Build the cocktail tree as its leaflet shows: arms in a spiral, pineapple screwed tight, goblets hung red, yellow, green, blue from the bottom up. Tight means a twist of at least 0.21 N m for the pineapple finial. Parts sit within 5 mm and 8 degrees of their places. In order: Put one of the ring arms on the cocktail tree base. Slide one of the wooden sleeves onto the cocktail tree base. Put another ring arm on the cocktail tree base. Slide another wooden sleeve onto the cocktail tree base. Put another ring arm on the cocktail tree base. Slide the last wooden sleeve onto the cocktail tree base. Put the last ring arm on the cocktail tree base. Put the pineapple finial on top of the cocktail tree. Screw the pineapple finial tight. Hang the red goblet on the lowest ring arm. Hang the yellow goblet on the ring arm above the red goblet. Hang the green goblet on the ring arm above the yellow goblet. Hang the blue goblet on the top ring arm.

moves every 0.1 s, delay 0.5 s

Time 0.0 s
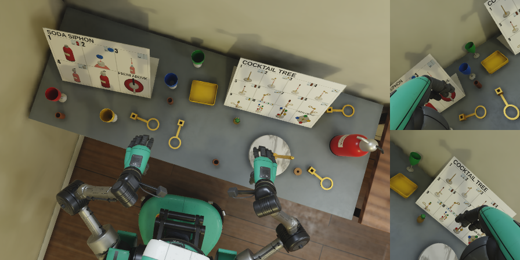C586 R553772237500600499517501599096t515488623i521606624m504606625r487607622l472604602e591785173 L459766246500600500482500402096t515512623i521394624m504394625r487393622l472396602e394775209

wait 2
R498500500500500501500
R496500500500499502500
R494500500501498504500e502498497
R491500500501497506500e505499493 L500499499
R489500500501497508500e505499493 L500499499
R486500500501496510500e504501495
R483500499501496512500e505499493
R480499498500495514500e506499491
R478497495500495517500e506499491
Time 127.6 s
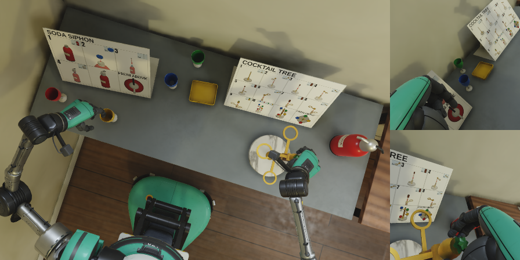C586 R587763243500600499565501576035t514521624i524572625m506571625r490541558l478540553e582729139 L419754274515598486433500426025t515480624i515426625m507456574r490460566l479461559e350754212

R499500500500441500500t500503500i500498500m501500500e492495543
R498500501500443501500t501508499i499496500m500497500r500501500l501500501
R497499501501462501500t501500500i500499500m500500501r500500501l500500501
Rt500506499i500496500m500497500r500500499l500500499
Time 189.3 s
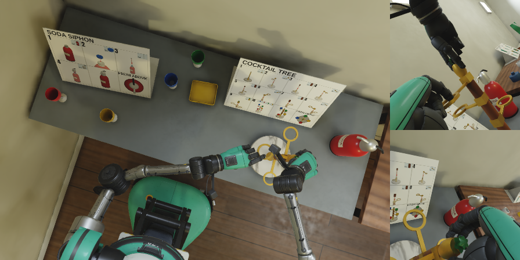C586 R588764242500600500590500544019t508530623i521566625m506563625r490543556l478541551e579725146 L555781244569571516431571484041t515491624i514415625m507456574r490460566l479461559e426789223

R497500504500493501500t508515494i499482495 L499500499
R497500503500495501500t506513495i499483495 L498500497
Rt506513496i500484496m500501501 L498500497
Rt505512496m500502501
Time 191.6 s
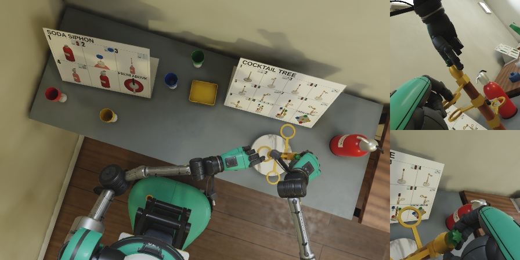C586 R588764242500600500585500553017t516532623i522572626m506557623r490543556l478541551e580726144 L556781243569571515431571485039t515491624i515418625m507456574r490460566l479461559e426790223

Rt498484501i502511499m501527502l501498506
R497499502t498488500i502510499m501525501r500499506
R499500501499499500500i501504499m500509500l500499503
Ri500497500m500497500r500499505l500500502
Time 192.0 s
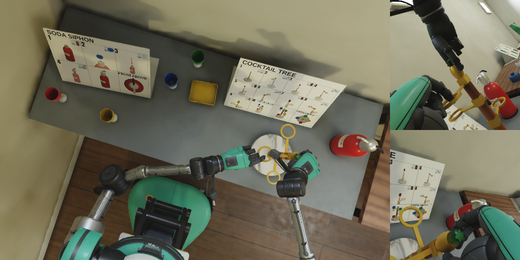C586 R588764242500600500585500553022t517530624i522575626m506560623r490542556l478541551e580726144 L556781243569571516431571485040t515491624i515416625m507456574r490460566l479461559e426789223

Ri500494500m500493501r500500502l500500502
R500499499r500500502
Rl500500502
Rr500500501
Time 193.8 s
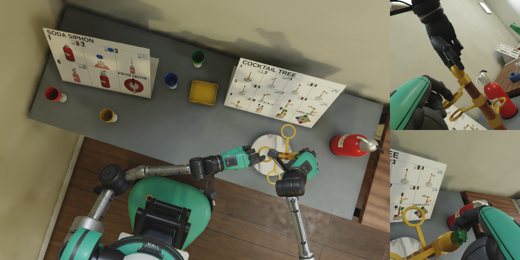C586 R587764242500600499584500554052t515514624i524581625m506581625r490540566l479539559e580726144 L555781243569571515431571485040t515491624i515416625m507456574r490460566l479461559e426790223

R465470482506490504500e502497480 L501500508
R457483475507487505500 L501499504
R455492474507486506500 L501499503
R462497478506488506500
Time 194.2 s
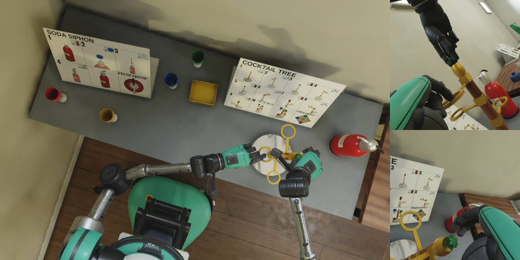C586 R587753243500600500584500555057t515511624i524583625m506583625r490540566l479539559e579722146 L557781246569571515431571485040t515491624i515416625m507456574r490460566l479461559e427787224

R471499485504492505500
R484500492502495503500
hold
R499500500
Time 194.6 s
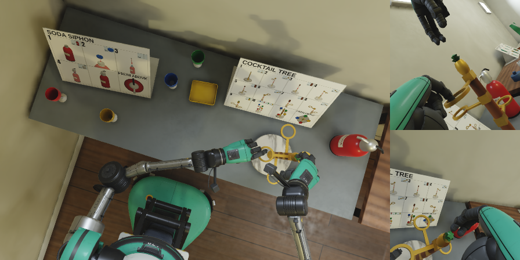C586 R573741236494599508575499566058t515511624i524583625m506584625r490540566l479539559e581724136 L557781249569571515431571485040t515491624i515416625m507456574r490460566l479461559e427785225

hold
hold
hold
hold
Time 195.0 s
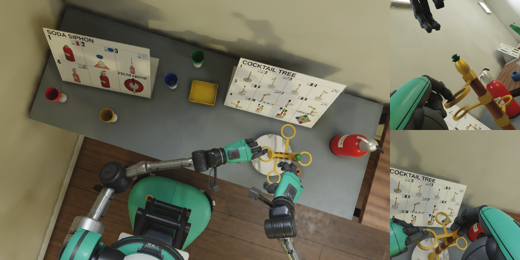C586 R562741230487598512568499574058t515511624i524583625m506584625r490540566l479539559e582727132 L558781249569571515431571485040t515491624i515416625m507456574r490460566l479461559e427785225

R500500501
hold
R500500500
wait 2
L500499502
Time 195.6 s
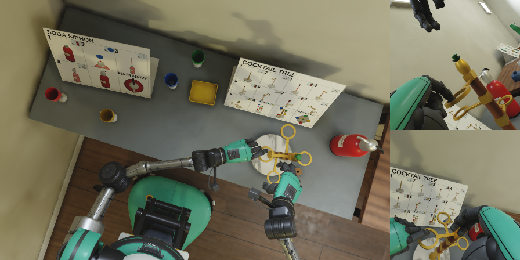C586 R562741230487598512567500574058t515511624i524583625m506584625r490540566l479539559e582727132 L558781249569571515431571485040t515491624i515416625m507456574r490460566l479461559e427785225

L500499503
hold
hold
L499500501
Li499498501
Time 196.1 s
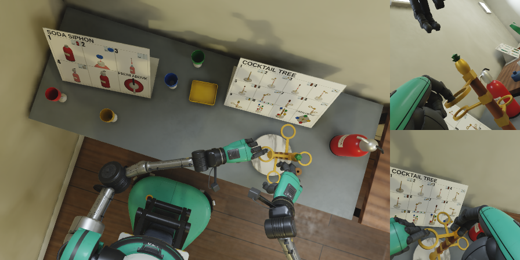C586 R562741230487598512567500574058t515511624i524583625m506584625r490540566l479539559e582727132 L558781249569571515431571485040t515491624i515416625m507456574r490460566l479461559e427785225

L500500501
hold
L501500502
hold
Li499497499
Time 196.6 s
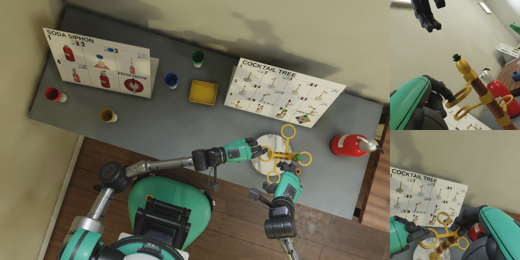C586 R562741230487598512567500574058t515511624i524583625m506584625r490540566l479539559e582727132 L557781250569571515431571485039t515491624i516417625m507456574r490460566l479461559e427784226

hold
hold
hold
L500499501i499497500
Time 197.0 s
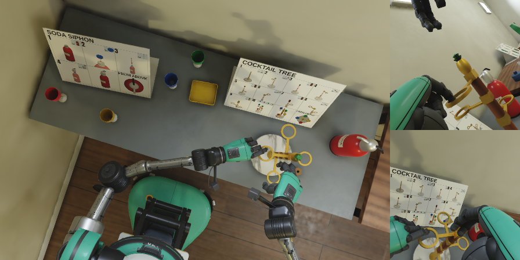C586 R562741230487598512567500574058t515511624i524583625m506584625r490540566l479539559e582727132 L558781250569571515431571485039t515491624i515417626m507456574r490460566l479461559e427784226

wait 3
L499497499
L499489495i499497500
L495480491499499500500
L479480495497498502500i501500500
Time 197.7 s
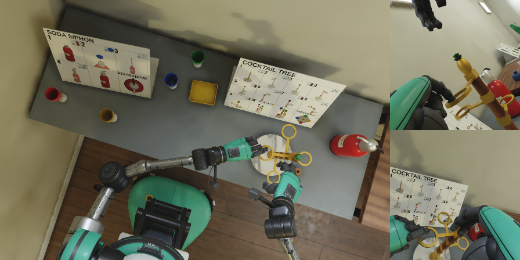C586 R562741230487598512567500574058t515511624i524583625m506584625r490540566l479539559e582727132 L558781250569571515431571485040t515491624i515416625m507456574r490460566l479461559e427784226

L459487503495496503500i501502500
L447493510494494504500
L444498513494494505500t500504500i500498500
L444500515493494505500t500508500i500493500
L445502516493495505500
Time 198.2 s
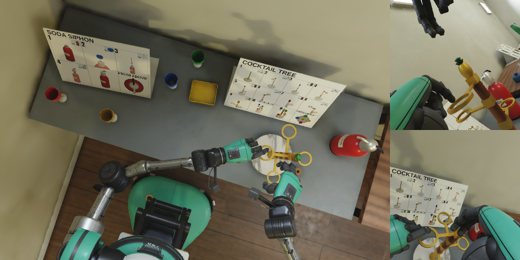C586 R563741231487598512567500574058t515511624i524583625m506584625r490540566l479539559e582727132 L556776248569571515431570484041t515491624i514413625m507456574r490460566l479461559e425784226

L445502515493494506500e454494501
L445503515494494506500e454491499
L444503516494494505500
L444504517494494505500
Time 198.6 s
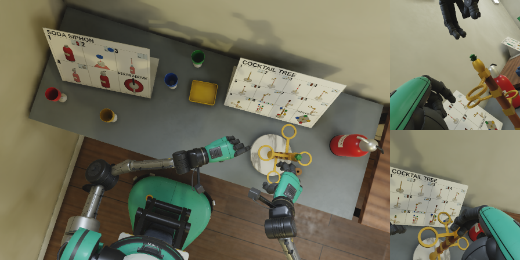C586 R562741231487598512567500574058t515511624i524583625m506584625r490540566l479539559e582727132 L535773252563576514429565473043t515492624i515414625m507456574r490460566l479461559e408787228

L445504517494493506500
L446505517494493506500
L446505517494493506500
L445506518494493506500
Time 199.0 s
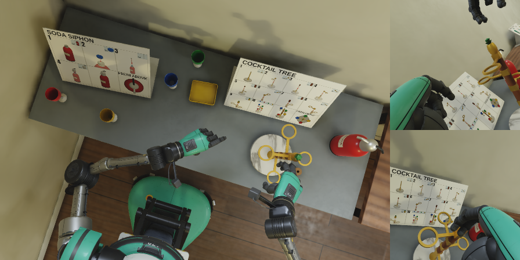C586 R562741231487598512567500574058t515511624i524583625m506584625r490540566l479539559e582727132 L512774258557581513427557461052t515499624i515408625m507456574r490460566l479461559e389784227

L445506518494493506500
L445507518494493506500
L446507518495493506500
L447508518495492506500
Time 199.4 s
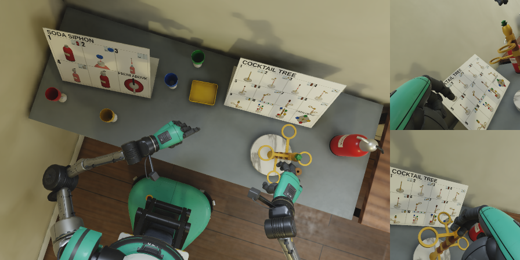C586 R562741231487598512567500574058t515511624i524583625m506584625r490540566l479539559e582727132 L489776265550586511428548450052t515499624i515408625m507456574r490460566l479461559e372780222

L447508519495492506500e474479482
L447508519495492506500e476478482
L447508518496492506500
L447509517496492506500
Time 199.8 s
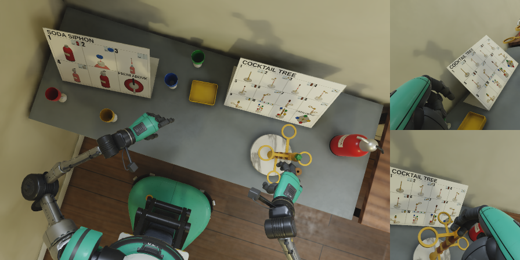C586 R562741231487598512567500574058t515511624i524583625m506584625r490540566l479539559e582727132 L466779272542591509431538439052t515499624i515408625m507456574r490460566l479461559e358773215

L447510517496493506500
L447510517496493506500
L447510518497492505500
L447511517497492505500
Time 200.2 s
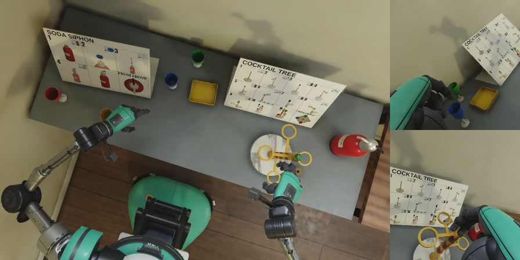C586 R562741231487598512567500574058t515511624i524583625m506584625r490540566l479539559e582727132 L444783280533594507436528429052t515499624i515408625m507456574r490460566l479461559e348765207

L447511516497493505500
L447512516497493506500
L447512516498493506500
L447513515498493505500
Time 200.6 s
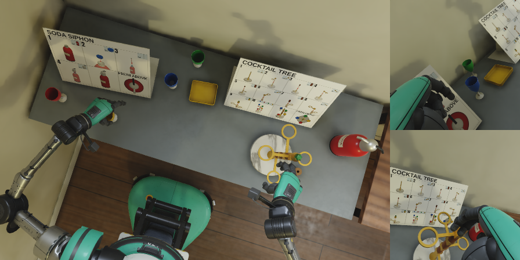C586 R562741231487598512567500574058t515511624i524583625m506584625r490540566l479539559e582727132 L422787287525597505442519421052t515499624i515408625m507456574r490460566l479461559e342758201

L447513515498494505500
L447514515498494505500
L447514515498494505500
L447515515499493505500
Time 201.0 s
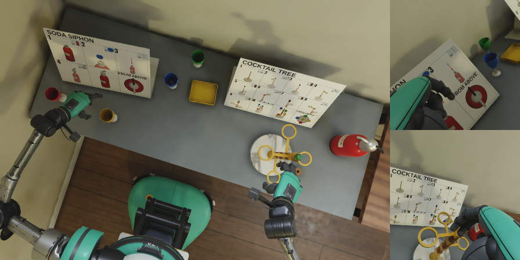C586 R562741230487598512567500574058t515511624i524583625m506584625r490540566l479539559e582727132 L400792294518598503449512415052t515499624i515408625m507456574r490460566l479461559e340754198

L448516514499493505500
L449518514499494505500
L451521514499494505500
L455524514499494505500
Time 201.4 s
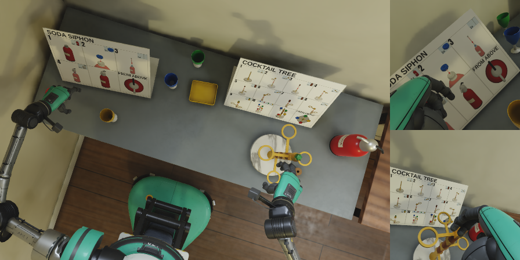C586 R562741230487598512567500574058t515511624i524583625m506584625r490540566l479539559e582727132 L377797300511599502457507410052t515499624i515408625m507456574r490460566l479461559e340754198

L467525511499495504500
L481523507500497503500
L493515504
L498505501
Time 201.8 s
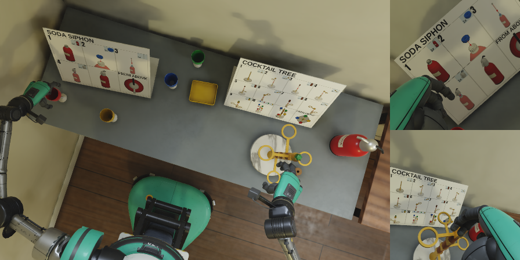C586 R562741230487598512567500574058t515511624i524583625m506584625r490540566l479539559e582727132 L355804306505600501465502406052t515499624i515408625m507456574r490460566l479461559e343760202

L500500500500500501500
hold
hold
L504507501e500499500
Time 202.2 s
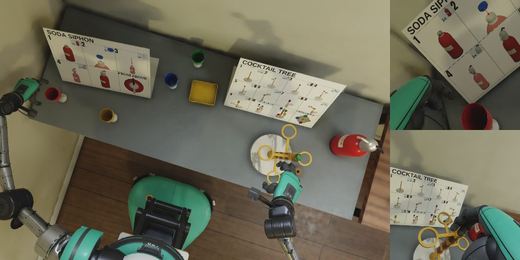C586 R562741231487598512567500574058t515511624i524583625m506584625r490540566l479539559e582727132 L343814310501600500470500405052t515499624i515408625m507456574r490460566l479461559e347765206

L507515501
L509522500
L509525500t500497500i500503500
L506522500t500494500i500505500
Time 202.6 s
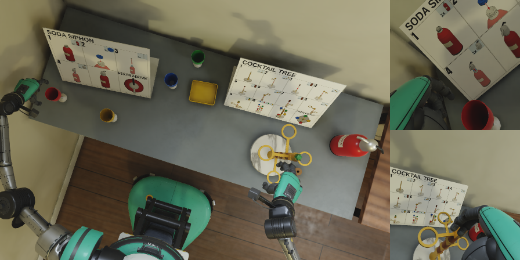C586 R562741230487598512567500574058t515511624i524583625m506584625r490540566l479539559e582727132 L343815310500600500470500405052t515499624i515408625m507456574r490460566l479461559e347765206

L503515501i500505500
L501508500t500496500i500504500
Lt500492500i500508500m500500498r500500498l500500498
Lt500499500i500501500m500501500r499500500l501500500
